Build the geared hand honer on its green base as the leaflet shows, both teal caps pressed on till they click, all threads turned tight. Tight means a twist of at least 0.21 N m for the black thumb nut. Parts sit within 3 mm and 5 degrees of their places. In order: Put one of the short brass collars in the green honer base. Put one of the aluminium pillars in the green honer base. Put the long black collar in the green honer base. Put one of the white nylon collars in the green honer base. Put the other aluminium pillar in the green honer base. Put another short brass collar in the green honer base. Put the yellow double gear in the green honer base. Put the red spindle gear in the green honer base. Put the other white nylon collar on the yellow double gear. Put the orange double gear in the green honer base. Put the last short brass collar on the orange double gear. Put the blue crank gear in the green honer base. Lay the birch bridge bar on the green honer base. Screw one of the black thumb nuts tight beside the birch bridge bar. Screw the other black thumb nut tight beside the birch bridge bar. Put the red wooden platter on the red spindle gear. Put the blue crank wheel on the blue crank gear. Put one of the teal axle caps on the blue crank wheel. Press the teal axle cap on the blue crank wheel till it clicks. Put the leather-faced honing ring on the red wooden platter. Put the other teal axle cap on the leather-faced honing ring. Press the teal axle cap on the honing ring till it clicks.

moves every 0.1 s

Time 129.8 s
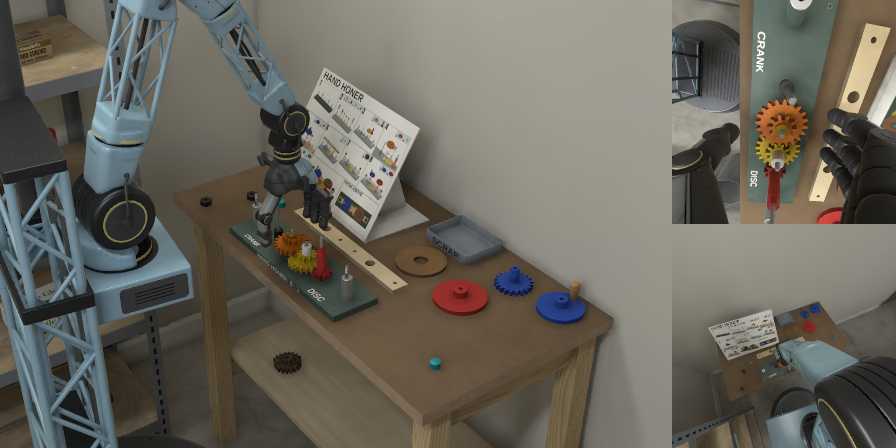C532 R474809739502600502578497562112t500428676i530564678m500563678r470563678e420642704

Rt500508499i500488500m500488500r500488500
Rt500509499i500488500m500488500r500489500
Rt500509499i500488500m500488500r500489500
Rt500509500i500488500m500488500r500488500
Rt500510500i500488500m500488500r500488500
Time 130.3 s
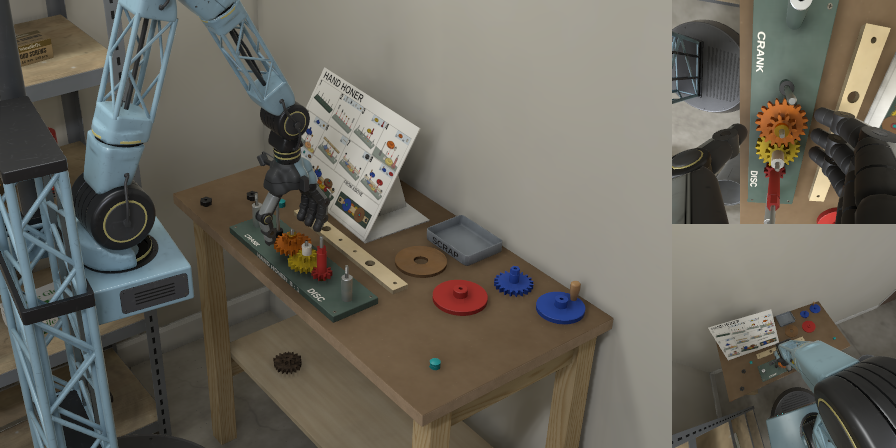C532 R474809739502600502578497562083t500439676i530547678m500545678r470546678e420642704

Rt500511500i500488500m500488500r500488500
Rt500511500i500488500m500488500r500488500
Rt500511500i500488500m500489500r500488500
Rt500511500i500495500m500495500r500495500
Rt500512500i500495500m500496500r500495500
